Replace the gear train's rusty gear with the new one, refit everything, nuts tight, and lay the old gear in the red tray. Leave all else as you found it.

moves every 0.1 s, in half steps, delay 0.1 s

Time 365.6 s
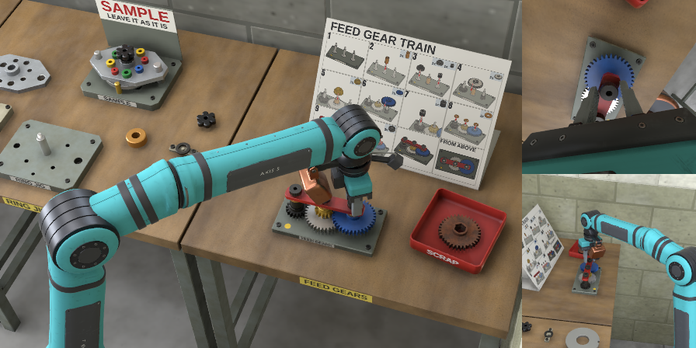C550 R519867533500600500522500402035

R498496500
hold
hold
R498496500500508500500
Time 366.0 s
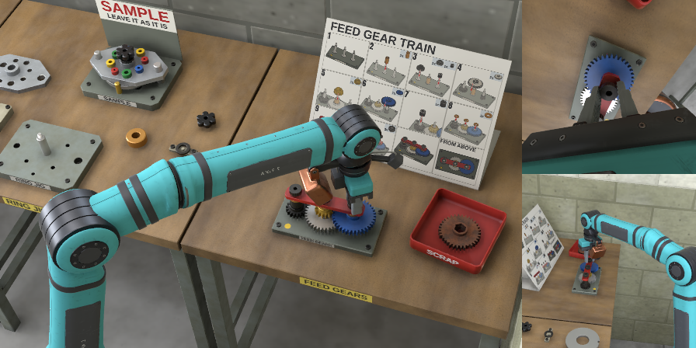C550 R519867533500600500523500403027

R498496500500546500490
R498496500500590500500
R498496498500624500500
R498496498500636500500
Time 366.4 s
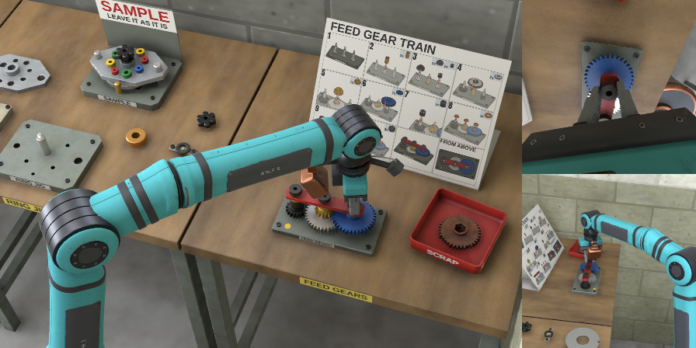C550 R519867533500600500490500400027

R498496498500638500500
R497496499500638500500
R497496500500638500500
R499496499500638500500
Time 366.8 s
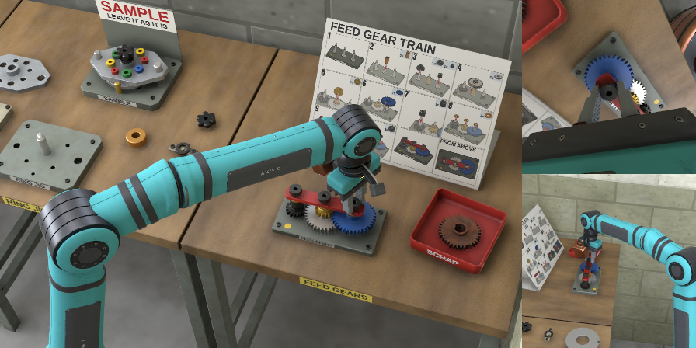C550 R519867533500600500420500440027

R497496498500638500500
R496496499500638500500
R498496498500638500500
R498496498500640500500
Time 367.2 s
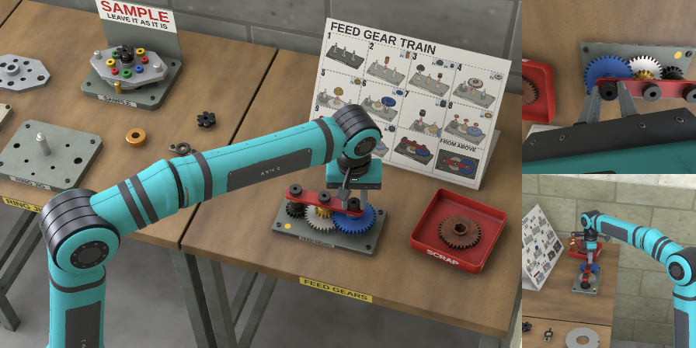C550 R519867533500600500402500519027

R497496499500640500500
R497496499500638500500
R497496500500638500500
R497496498500638500500
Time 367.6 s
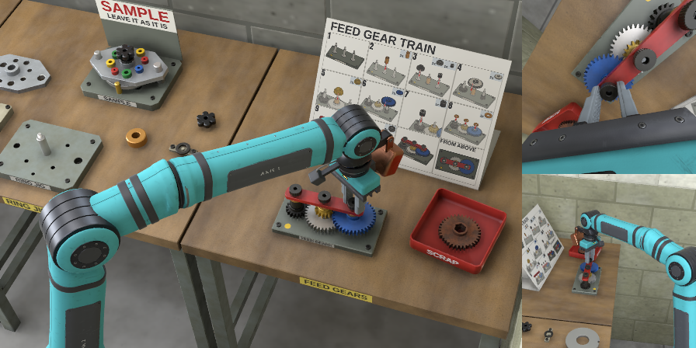C550 R519867533500600500449500586027

R496496498500638500500
R498496500500638500500
R498496498500638500500
R498496498500640500500
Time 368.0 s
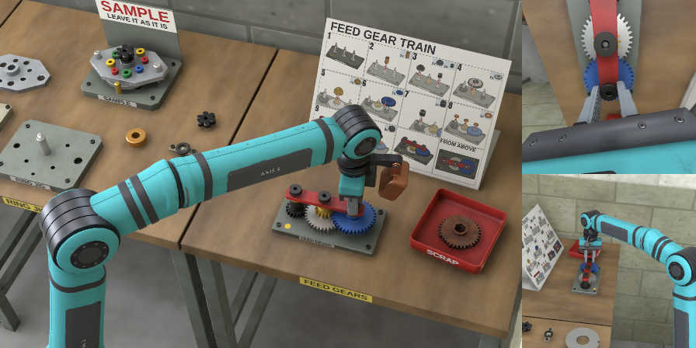C550 R519867533500600500530500596027

R497496499500640500500
R497496500500638500500
R499498499500638500500
R497498498500638500500
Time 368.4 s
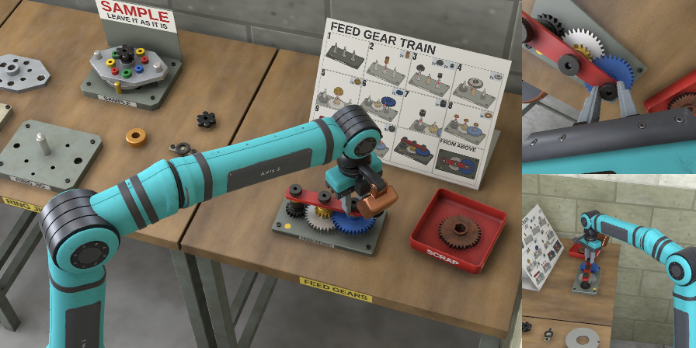C550 R519867533500600500591500542027

R496498499500638500500
R498498498500638500500
R498498498500638500500
R498498499500632500500
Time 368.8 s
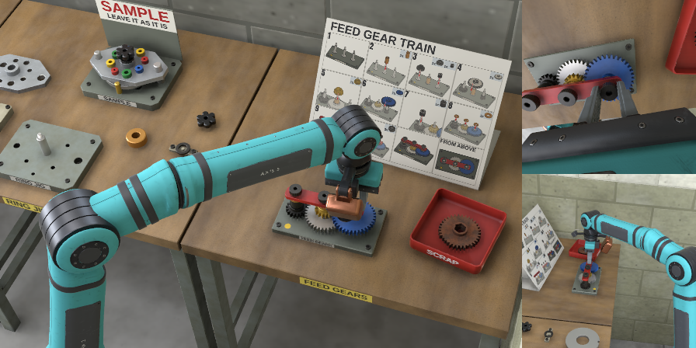C550 R519867533500600500592500461027

R497498499500592500500
R497496500500548500500
hold
hold
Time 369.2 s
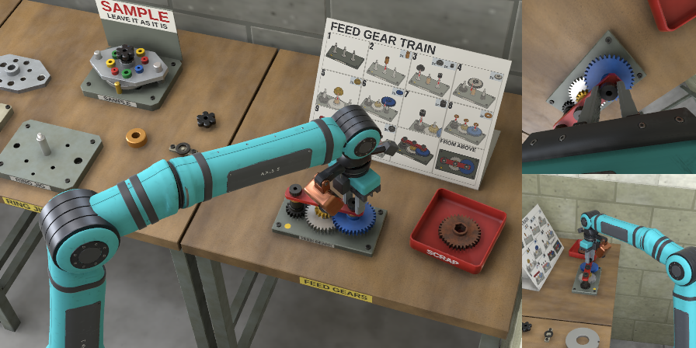C550 R519867533500600500561500421027

hold
R497496498500500500510
R497496498500500500508
R498496499500492500500
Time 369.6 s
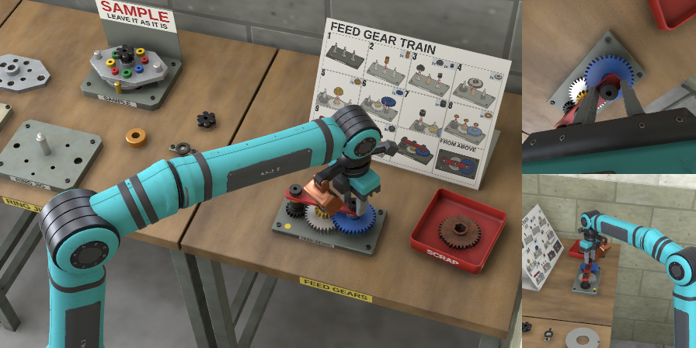C550 R519867533500600500561500420037

R498498499500454500500
R498498499500410500500
R497498497500380500500
R497496500500368500500
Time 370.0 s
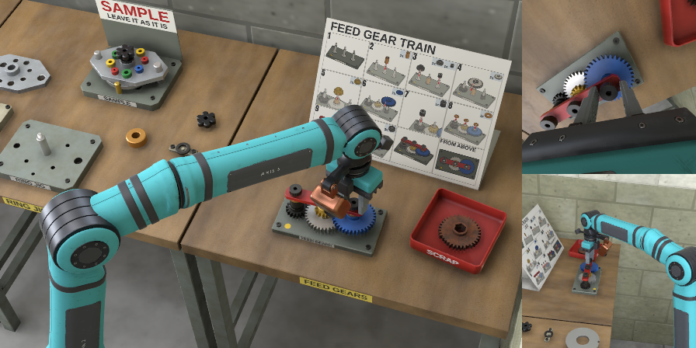C550 R519867533500600500583500444035

R497496499500364500500
R498496501499364498500
R498496498500364498500
R496496500500364498500
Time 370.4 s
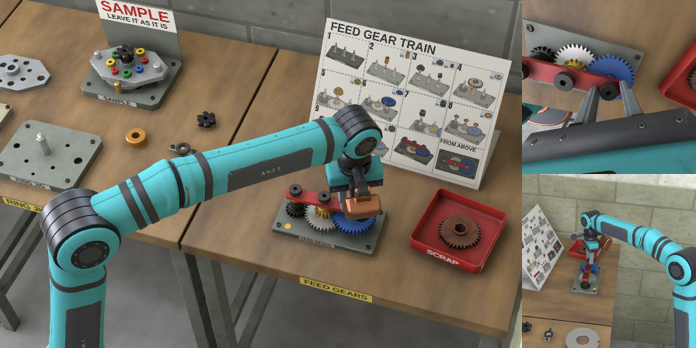C550 R519867533500600500598500522035

R496498499500364500500
R498498499500364500500
R499498499500364500500
R497496500500364500500
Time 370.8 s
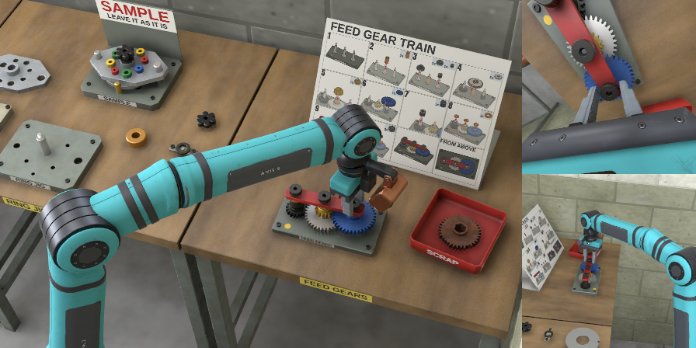C550 R519867533500600500550500586035

R497496499500364500500
R498496498502364500500
R498498498502364500500
R496498497500364500500
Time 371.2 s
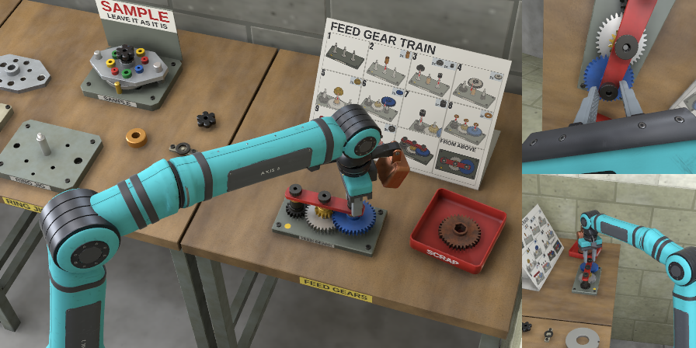C550 R519867533500600500471500596035

R496496498500364500500
R498496499500364500500
R499496499500364500500
R497498499500370500500
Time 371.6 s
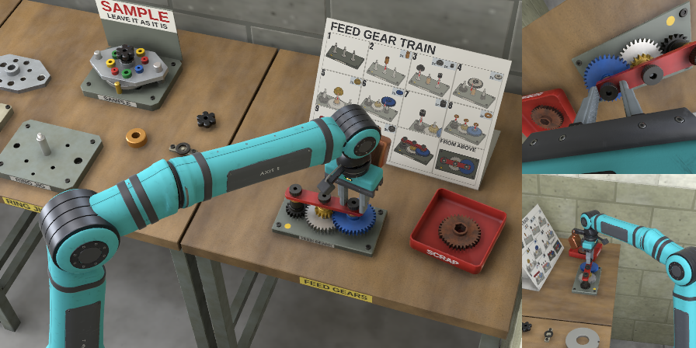C550 R519867533500600500410500543035

R497498499500408500500
hold
hold
R498496500500498500484
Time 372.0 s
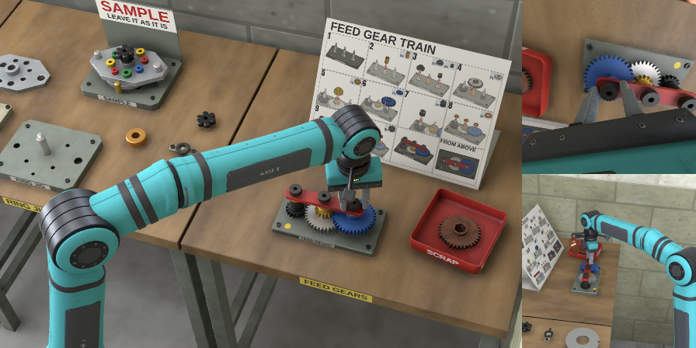C550 R519867533500600500400500494035

hold
hold
hold
R498496500500508500500
R498496500500546500500
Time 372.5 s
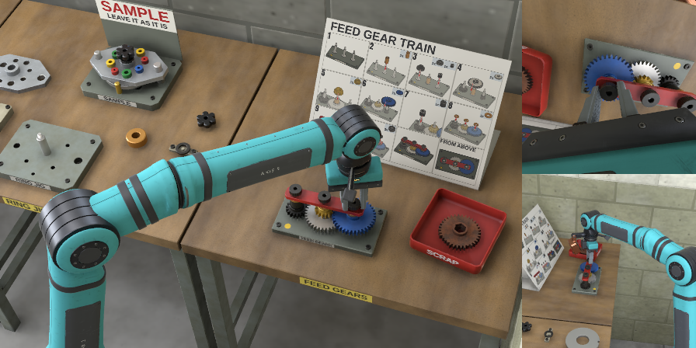C550 R519867533500600500400500494027

R498496500500590500500
R498496500502622500500
R498496498502634500500
R497496499502636499500
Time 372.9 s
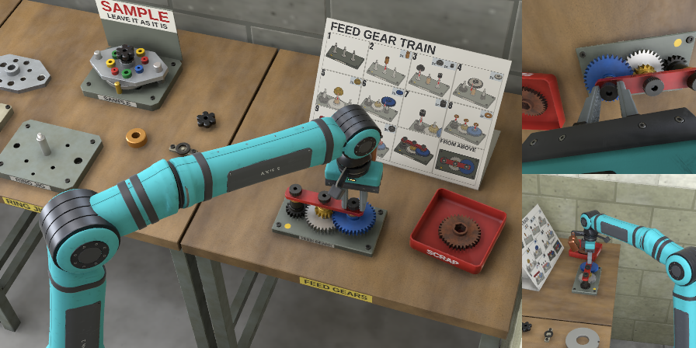C550 R519867533500600500406500535027

R497496499500636500500
R497496500500636500500
R498496499500636500500
R498496499500636500500
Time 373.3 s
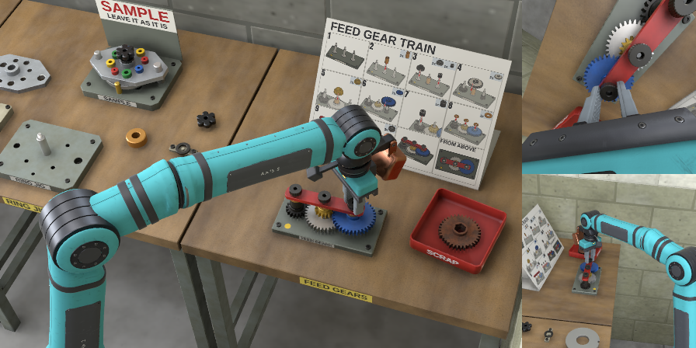C550 R519868533500600500462500593027

R498496500500636500500
R498496498500638500500
R498496499500638500500
R497496499500636500500
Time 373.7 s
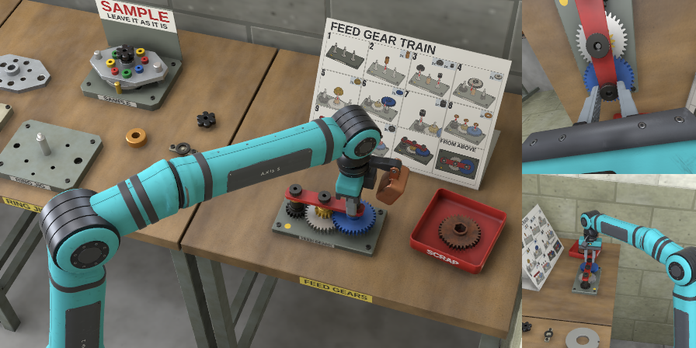C550 R519868533500600500543500591027

R499496498500636500500
R497498497500636500500
R497498498500632500500
R496498499500608500500
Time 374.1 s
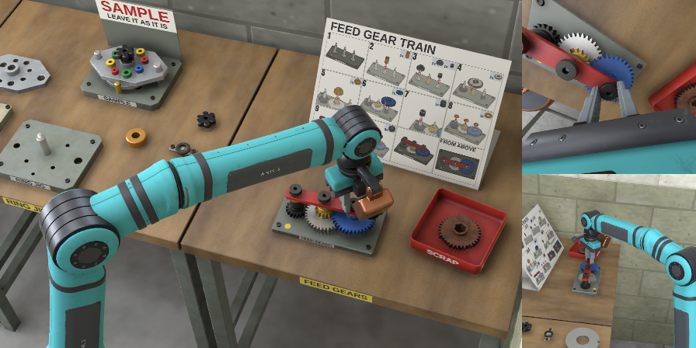C550 R519868533500600500595500531027

R498496500500470500500
hold
hold
hold
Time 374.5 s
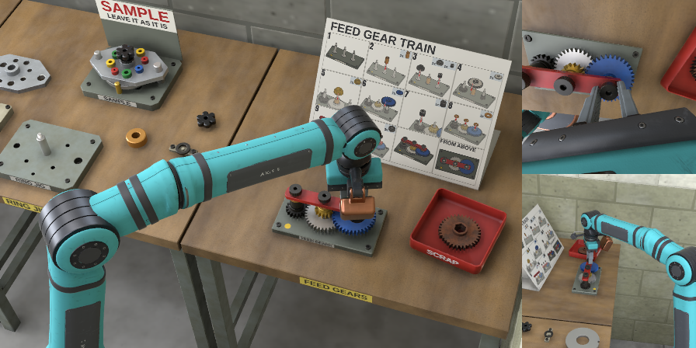C550 R519868533500600500600500510027

hold
R499496498500520498490
R499496498500544498500
R498496498500564500500
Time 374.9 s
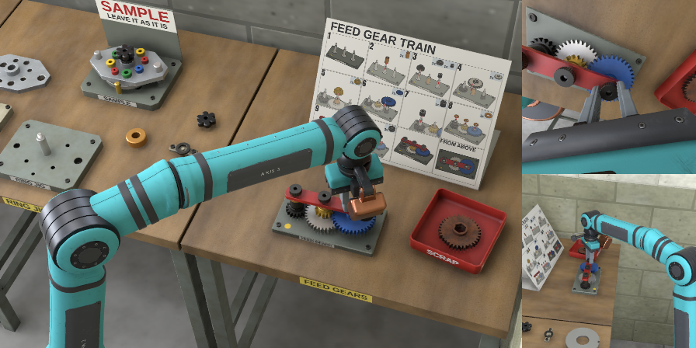C550 R519868533500600500597500522027

R498498500500572500500
R498498500500574500500
R498498500500568500500
R498498498500548500500
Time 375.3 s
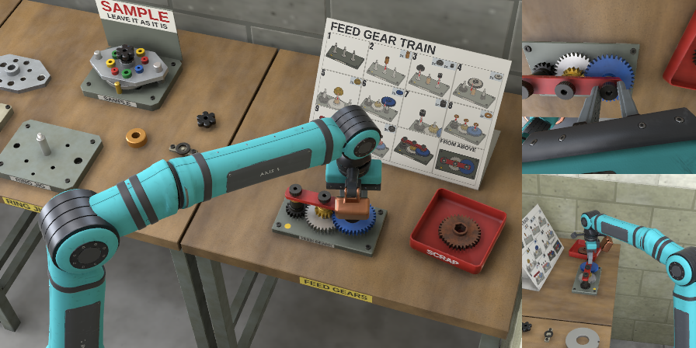C550 R519868533501600500599500484027

hold
hold
hold
hold
